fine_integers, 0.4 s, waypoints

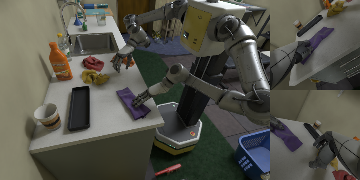R 578 17 1023, 18 11 -98, 86 47 21, 60, tips 12 13 134, 25 89 136, 6 89 135, -12 89 131. L 462 248 921, 2 0 -100, -100 2 -2, 39, tips 30 -104 101, 28 -155 104, 4 -164 112, -19 -157 105. Base. Camera 727 755 1505, -23 -72 -66, -96 28 3
57781,1651,102265,15473,26010,2808,5965,1238,1284,13413,2534,8887,13594,648,8852,13540,-1166,8892,13132,46189,24822,92065,-21871,22338,-281,3910,3038,-10441,10138,2842,-15506,10443,449,-16437,11168,-1903,-15667,10493,0,0,0

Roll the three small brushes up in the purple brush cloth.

57789,1640,102254,15473,26010,2808,5953,1252,1340,13414,2531,8804,13593,643,8766,13539,-1162,8842,13132,45594,24768,91932,-21891,22348,-243,3806,3014,-10377,10193,2842,-15497,10455,449,-16428,11079,-1903,-15670,10490,12,28,-3
